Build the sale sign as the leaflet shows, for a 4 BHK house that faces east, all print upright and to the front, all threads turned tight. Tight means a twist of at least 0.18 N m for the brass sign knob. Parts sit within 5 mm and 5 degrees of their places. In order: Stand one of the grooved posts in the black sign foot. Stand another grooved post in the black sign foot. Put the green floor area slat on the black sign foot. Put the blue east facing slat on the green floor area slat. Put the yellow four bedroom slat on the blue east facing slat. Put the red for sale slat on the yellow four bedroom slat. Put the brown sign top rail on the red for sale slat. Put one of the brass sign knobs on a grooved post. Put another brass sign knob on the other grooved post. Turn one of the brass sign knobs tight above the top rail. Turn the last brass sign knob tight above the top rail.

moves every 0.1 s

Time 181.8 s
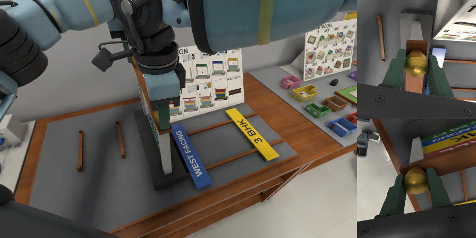C546 R494565308500600500484500599030e558499268 L466566378500600500599500511031e429529313 E515546

R500500501500539500500 L500500499500540500500
R499500501500526500500 L500500500500526500500
R499500501500513500500 L500500501500513500500
L500500501500505500500
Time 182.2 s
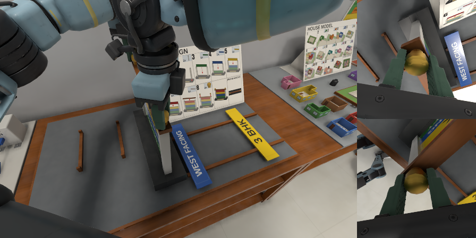C546 R493565308500600499523501597030e556496266 L466566378501600500595499470030e429529313 E515546

R500500501
R500500501500502500500
hold
R500500501500502500530 L500500500500501500520
hold
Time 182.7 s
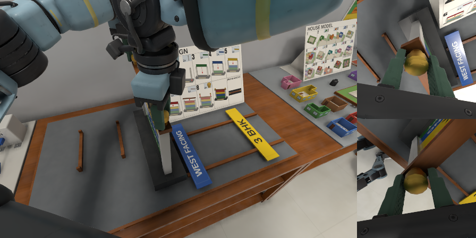C546 R493565308500600499525501597041e556496266 L466566378501600500595500469039e429529313 E515546

R500500501500501500500
hold
L500499500
L500492500
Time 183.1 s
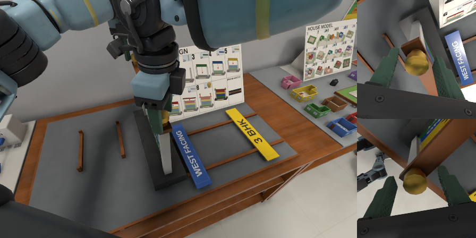C546 R493565308500600499526501597060e556496266 L466566378501600500595499469050e429529313 E515546

R500499500 L499483500500500500503
R500494499 L494474497
R501488499 L486471493500500500520
R509484498 L472476488
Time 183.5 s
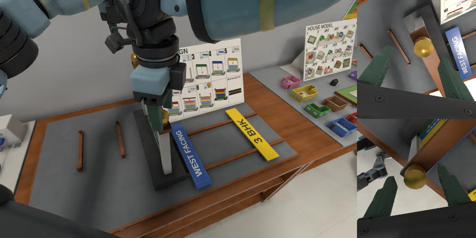C546 R494562308500600499526501597060e556495265 L462555376501600501595499468073e429524311 E515546

R518483496 L462485483500500500513
R527485496 L464492484e459497490
R534487498500500500510 L475495488
R539487505 L488497494
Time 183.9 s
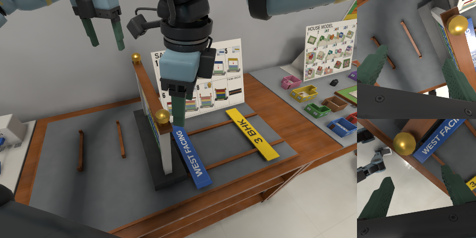C546 R507556307499600500526500597070e566491262 L449551370501600501595499468080e413523308 E515546

R541485511500500500510
R543483515
R543482515
R533486511
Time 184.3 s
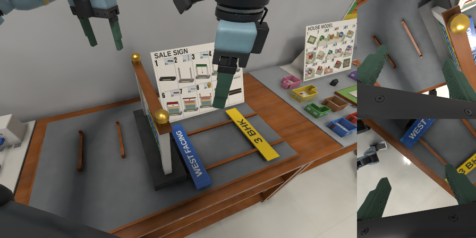C546 R525548313499600500526500597079e578490258 L448551370501600501595499468080e412523307 E515546

R522492507
R511496504
hold
hold
hold
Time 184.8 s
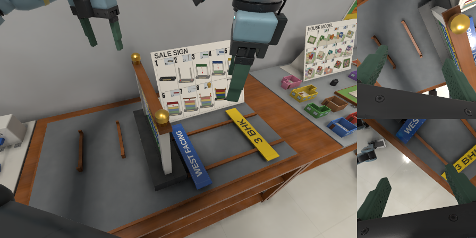C546 R529547314499600500525500597079e581490258 L448551370501600501595499468080e412523307 E515546

hold
hold
hold
R499499500
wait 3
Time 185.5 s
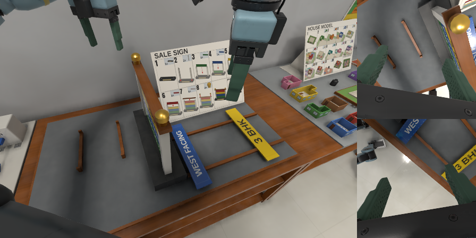C546 R529546314499600500526500597079e581490258 L448551370501600501595499468080e412523307 E515546

hold
hold
hold
hold
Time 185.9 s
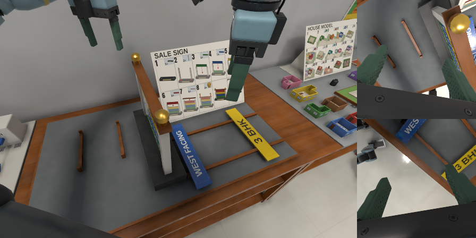C546 R529546314499600500525500597079e581490258 L448551370501600501595499468080e412523307 E515546

hold
hold
hold
hold
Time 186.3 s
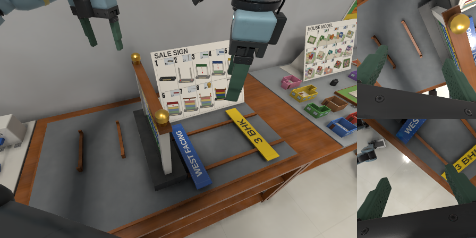C546 R529546314499600500525500597079e581490258 L448551370501600501595499468080e412523307 E515546

done
